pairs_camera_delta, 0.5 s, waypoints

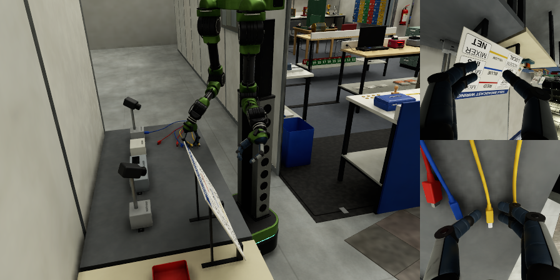R -118 25 2038, 5 92 38, 94 -18 30, 28, tips 0 -23 145, 12 22 147, -12 21 147. L 157 80 1396, -51 80 -32, 76 25 -60, 44, tips 0 31 145, 12 -30 146, -12 -30 147. Base. Camera 899, -3 -91 -42

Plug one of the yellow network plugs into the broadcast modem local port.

R: position x=-1 y=-5 z=-3 grip=+11 thumb thumb_x=+0 thumb_y=-5 thumb_z=+0 index index_x=+0 index_y=+6 index_z=+0 middle middle_x=+0 middle_y=+7 middle_z=+0 | L: position x=+0 y=+0 z=+0 grip=+1 thumb thumb_x=+0 thumb_y=+0 thumb_z=+0 index index_x=+0 index_y=+0 index_z=+0 middle middle_x=+0 middle_y=+0 middle_z=+0 | base forward=+0 left=+0 turn_left=+0.0
